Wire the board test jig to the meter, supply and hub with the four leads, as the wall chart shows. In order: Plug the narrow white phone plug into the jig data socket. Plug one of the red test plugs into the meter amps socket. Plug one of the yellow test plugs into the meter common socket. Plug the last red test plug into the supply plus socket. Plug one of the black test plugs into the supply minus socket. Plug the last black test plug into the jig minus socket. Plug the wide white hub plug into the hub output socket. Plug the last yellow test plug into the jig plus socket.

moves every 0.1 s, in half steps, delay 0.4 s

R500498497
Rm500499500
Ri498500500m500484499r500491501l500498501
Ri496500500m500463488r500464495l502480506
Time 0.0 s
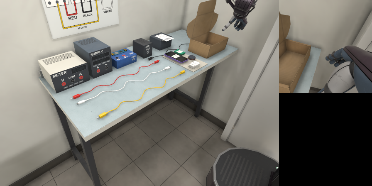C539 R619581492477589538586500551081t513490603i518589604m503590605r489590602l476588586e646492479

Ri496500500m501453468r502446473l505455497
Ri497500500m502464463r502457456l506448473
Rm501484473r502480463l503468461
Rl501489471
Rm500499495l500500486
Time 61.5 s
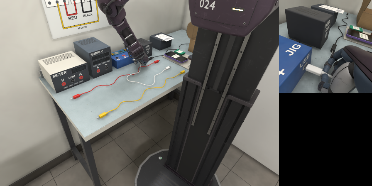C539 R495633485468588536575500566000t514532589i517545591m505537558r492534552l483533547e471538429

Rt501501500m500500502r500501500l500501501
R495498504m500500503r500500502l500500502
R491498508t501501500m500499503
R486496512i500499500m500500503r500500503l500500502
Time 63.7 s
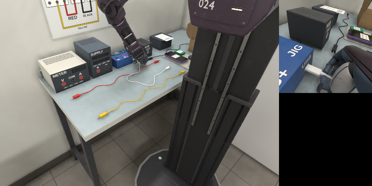C539 R494633485468588536575500567003t515528590i515549592m506536561r492534555l483533549e470538429

R506484489500498500500
R512456474500496500500
R500442450495486496500
R471448423489468492500
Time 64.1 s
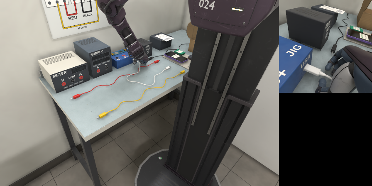C539 R495633485468588536575500567010t515523590i514556592m506536562r492534555l482533550e470538429

R444460405486452489500
R430466397486444489500
R427468397486440492500
R426470399489438494500
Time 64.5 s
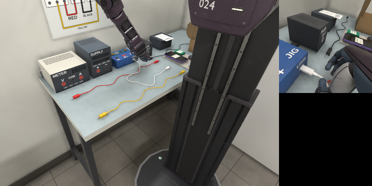C539 R495625479467589532570500571010t515523590i514556592m506536562r492534555l482533550e467532430

R424470402492436497500
R421474405496436499500
R417480407496436502500
R415486410496436505500
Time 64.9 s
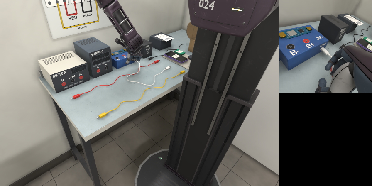C539 R482619459466593510539504592011t515523590i514556592m506536562r492534555l482533550e460521430

R408498413498436509500
R406510416500438510500
R402526421500442513500
R403540426499448514500
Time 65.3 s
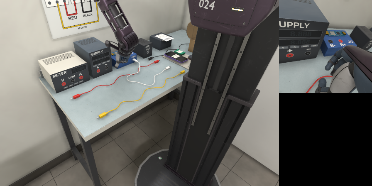C539 R469614442466594495503507600011t515523590i514556592m506536562r492534555l482533550e458514429

R402552431500456517500
R406562436500462517500e495564461
R426552449501472516500
R460528470
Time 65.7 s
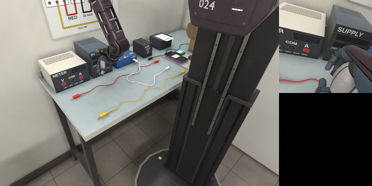C539 R450616425466592480461506592011t515523590i514556592m506536562r492534555l482533550e457515428

R490508493500496503500
hold
hold
hold
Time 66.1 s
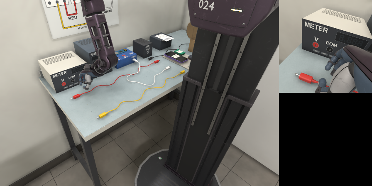C539 R431627412462587469437500578011t515523590i514556592m506536562r492534555l482533550e456526421

hold
hold
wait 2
R487524490500498500500
R475548481500496500500
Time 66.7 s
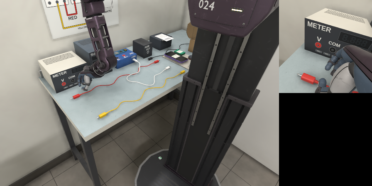C539 R430628412462587469436500577011t515523590i514556592m506536562r492534555l482533550e456527420

R474556478
R482544484t500505500i500495500
R493524492
Ri501495500
Ri501495500
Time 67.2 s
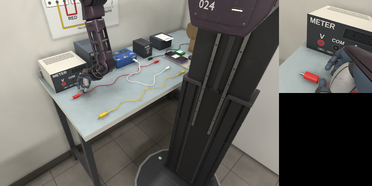C539 R428632410463587468435500576011t515523590i514556592m506536562r492534555l482533550e456531418

Ri501495500
Rt500498500i500498499
Rt500504498i501494497m500500498r500500499l500500499
Rt500509496i501491495m500500497r500500497l500500498
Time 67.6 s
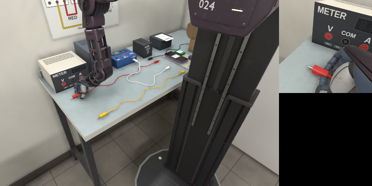C539 R425638408463587468435500576005t515527590i515552592m506536562r492534555l482533550e457536415

R502498497t501511496i502490495
R501484498m500500497l501500498
R501468498t501510496i502490495m500500497r499500498l501500498
R501456498t501506497i500492496r499500498
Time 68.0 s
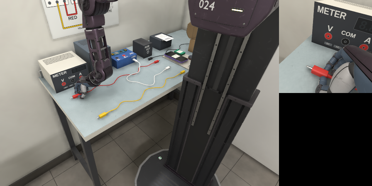C539 R425638408463587468435500576004t515527590i516549591m506536562r492534555l482533550e457536415

R501456498t500504499i498495498m500500497r500500498l500500498
R501470498r500500498l500500498
Ri500495498m500500497r500500498
R501498498t500504498r500501498l500501498
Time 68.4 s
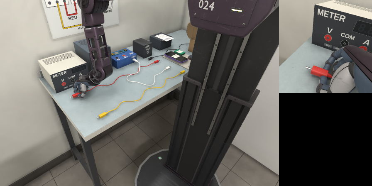C539 R426635408463587468435500576002t515528590i518549591m506536558r492534552l483533547e457534416

hold
Ri501495497m500501499
R505486504497508500500
R509462512492522504500m500501499r500501499l500501499
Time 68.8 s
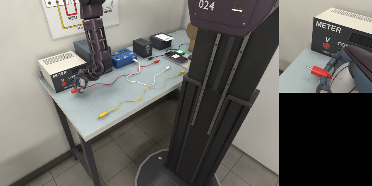C539 R426630408463587468435500576002t515528590i515549592m506536555r492534550l482533545e455529419

R513444520484538508500
R517442523477550510500
R517446523472556511500t500506497i501494497
R517452523470556510500t500507497
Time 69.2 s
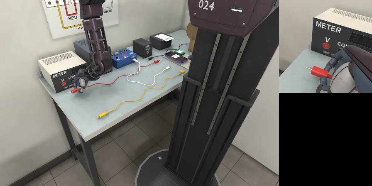C539 R426629408462587468436500577003t514527590i515548592m506537553r492535548l482534544e455528419

R515460519467556507500t500506498
R516470515465554503500t501504499i501495498
R514484511463552499500
R513498510462552497500t501504498
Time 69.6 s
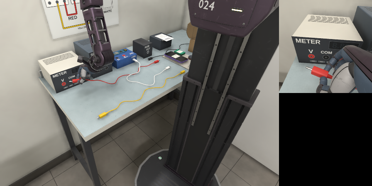C539 R428618413448580471462509592003t514527590i515548591m506538553r492536547l482535543e455520423

R512512507462554497500
R512526507465556496500
R511538506468556496500
R512548507471556495500
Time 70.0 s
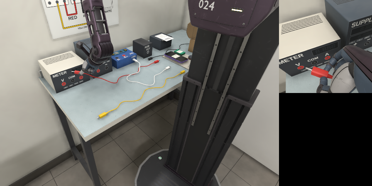C539 R430612417436573474493528596003t514527590i515548592m506538553r492536547l482535543e455513426

R512554507472556497500
R511556508474556498500t500506498i501494497
R502550514481546498500t500507497i501493496
R489540524488526499500t501508497
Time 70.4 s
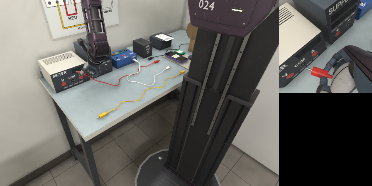C539 R433616419429568483532553579003t514527590i515548592m506538553r492536547l482535543e455513427

R483526525496510499500t502510496i502491495
R489510514t502509497
R498502503t502505498i501495497r499501499
hold
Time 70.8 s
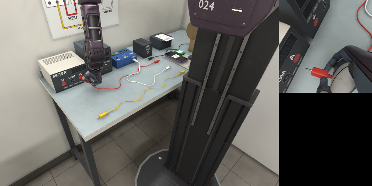C539 R434627422426568498557564552003t513527590i515548592m506538553r492536547l482535543e455519424

hold
R496498505500504497500
R491498508496508495500
R487498510495510496500
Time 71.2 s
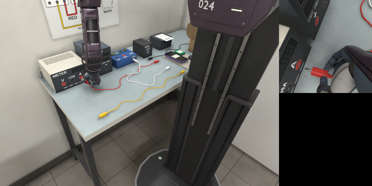C539 R432630425427568500560564548003t514528590i516548592m506538553r492536547l482535543e456522424

R490498510495506496500
R490498510498504499500
R493498510
hold
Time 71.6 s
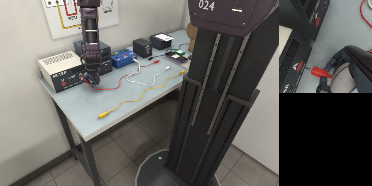C539 R431630426428569501562564546003t514527590i515548592m506538553r491536547l482535543e455521424

hold
hold
R494498505t502509497i502491496m500500501r500499501l500500501
R490498510t502513494i503487493
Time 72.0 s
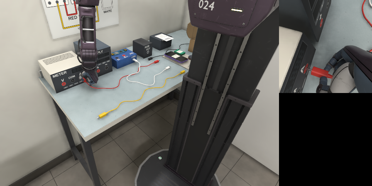C539 R429630428429570502564564542003t514527590i515548592m506538553r491536547l482535543e455521424

R486496512502502501500t503515492i503486491
R485496514t503518490i503483488r500501500
R482496517503502502500t504520488i505481486m500500499r500501499l500500499
R481496518503502502500t505522487i505479484
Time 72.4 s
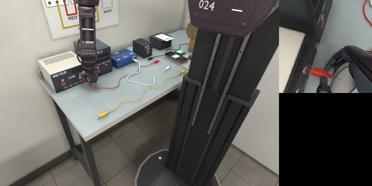C539 R428630429429570503564564543003t514528590i516548592m506538553r491536547l482535543e455521424

Rt506524485i506477481
R488496513t506525482i506475478
Ri507474478
Rt507525482
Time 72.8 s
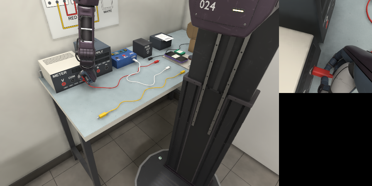C539 R426630431429570504565564542002t512529589i515549592m506538553r491536547l481535543e455521424

hold
R494498505t507521486i506476481
R501498498t506517490i505479486
R505500494t505515492i504481488
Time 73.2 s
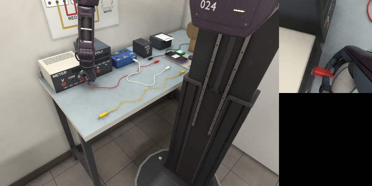C539 R426630431428570504565564542000t511531589i515550592m506538553r491536547l481535543e455521423

R505500494t504506497i502491494m500499504r500500502l501499503
R505498494t503496501i500503498m500500505r500497505l501498506
Rt502492501i499508499m500498507r500498507l501499505
Rt502491501i499509500m500499506r500498507
Rt500493500m500500505r500500505l500500501
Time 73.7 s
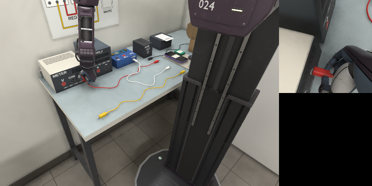C539 R426630431428569505564564542001t512530590i515549592m506537553r491536547l481535543e455521424

Rt500498500i500502500r500500504l500500501
Rl500500501
Ri500499500r500500502l500500501
R516488492m499500500
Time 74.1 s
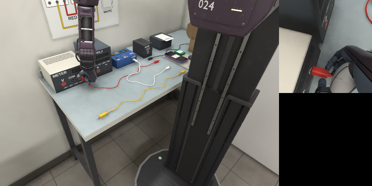C539 R427630430428569505564564542012t515522591i514557591m506536561r491534554l482533548e455521424

R542468484497500498500l501500501
R566460460488502493500t500502499i500498499r500500498
R578472426474504488500t500505499i500496499m500500498l501500499
R580488398463506482500t500501500i500499500m501500500l500499500
R580494385460506477500t500503499i500497499m500500499r500500498l500500499
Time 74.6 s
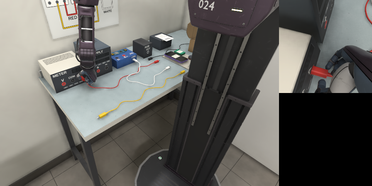C539 R427629430428569504564564542013t514521590i514558591m505536562r492533557l482533549e455520424

R577490382459508474500t500499501i500501501m500500501r500501500l500500501
R578484381462510471500
R576478380463512469500i500501501
R576472377465516466500t500499500
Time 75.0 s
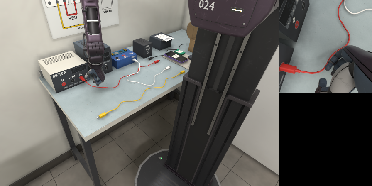C539 R442624417434575495570564531009t514524590i515555591m505536561r492533556l482533549e455513427

R572466379465520463500
R568460381469522461500
R563454380470528457500
R558450381471532455500e487512475
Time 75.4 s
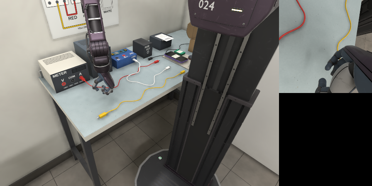C539 R457621394447582479583555510010t514523591i515556592m505536562r492534556l482533550e455513426

R547448385472538454500
R538446391476542452500
R528446403481544453500
R519446412482548454500
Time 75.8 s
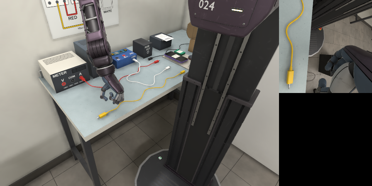C539 R471614370465588468594532487010t514523590i515556592m505536562r492534556l482533550e454515424

R510452424484550455500
R502456434485552456500
R495460441487554458500
R487464450487556458500
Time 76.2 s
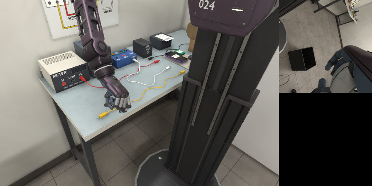C539 R478605351482590461592502462010t514523590i515556592m505536562r492534556l482533550e451517420

R480470460489556459500e551550539
R474476468490558460500e560554540
R470482477491558463500e562552537
R466486485492560464500
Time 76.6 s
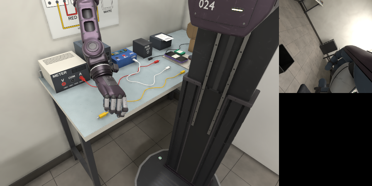C539 R480596337494589455571472435010t514523590i515556592m505536562r492534556l482533550e454522421

R464492491493562467500
R462496497493562467500e562540524
R462502504491562468500e561538519
R463506509490562470500
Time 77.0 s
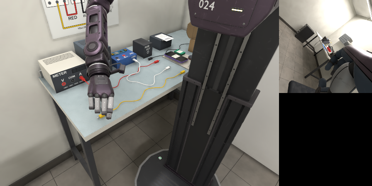C539 R476590330501587450531452418010t514523590i515556592m505536562r492534556l482533550e464531428

R464514515492562471500
R466518522495562471500r500499500
R467522527495564471500
R469528534493564472500e584544501
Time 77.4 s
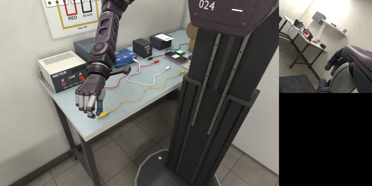C539 R468589329500584446484446417010t514523590i515556592m505536562r492534556l482533550e475539433

R473534539492564474500e595546494
R478538546494564475500e597542488
R483542552494564475500e596538483
R488546556494564475500
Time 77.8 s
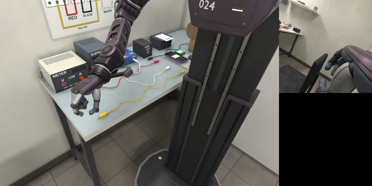C539 R460592333492582443437452439011t514523590i515556592m505536562r492534556l482533550e488546435

R493552562494566478500
R500554566494566478500
R510556570494566478500
R517558573494566478500
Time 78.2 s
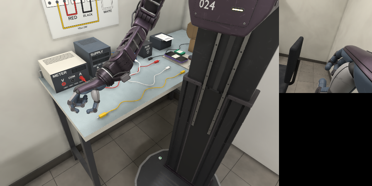C539 R455598341483581444412462470011t514523590i515556592m505536562r492533556l482533550e506554433

R525560579496566479500e553506477
R534562581496564479500e524498495
R542562584495564481500e508494506
R549562585496566479500e502494507
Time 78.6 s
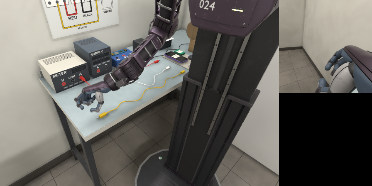C539 R454608354473582450404477514011t514523590i515556592m505536562r492533556l482533550e525560427

R542548570498554483500e497494508
R523526535499528492500e495498504
R507508508500508497500
hold
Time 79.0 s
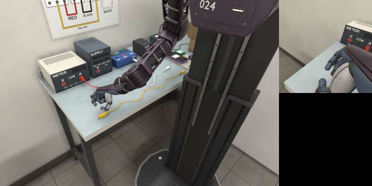C539 R460622373464585462420493560011t514523590i515556592m505536562r492533556l482533550e532560425

hold
hold
hold
R498498496
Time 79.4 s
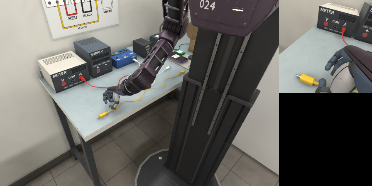C539 R465628383462587469437500577011t514523590i515556592m505536562r492533556l482533550e532559426

hold
R498500496
hold
hold
hold
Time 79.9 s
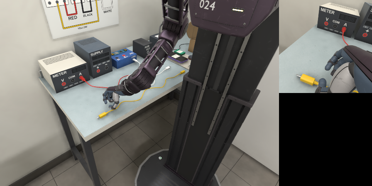C539 R465628383462587469436500577011t514523590i515556592m505536562r492533556l482533550e532559426

R488524486500498500500
R478546476500494500500
R477554475
R484542485t500505500i500495500
R493524492
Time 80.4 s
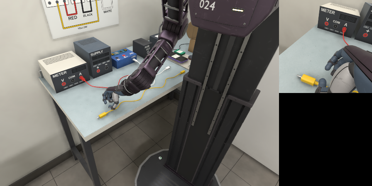C539 R465628382462587469436500577011t514523590i515556592m505536562r492533556l482533550e532559426

R500510497i500495500
Ri501495500
Ri501495500
Rt499497500i500499500
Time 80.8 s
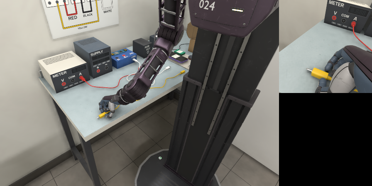C539 R461638379463587468434500575007t514525590i515554592m505536562r492533556l482533550e527564420

Rt500503498i501495497m500500499r500501499l500500499
Rt500508496i501491495m500500497r500500497l500500498
R501500496t501511495i502489494
R500484497m500500497l501500498
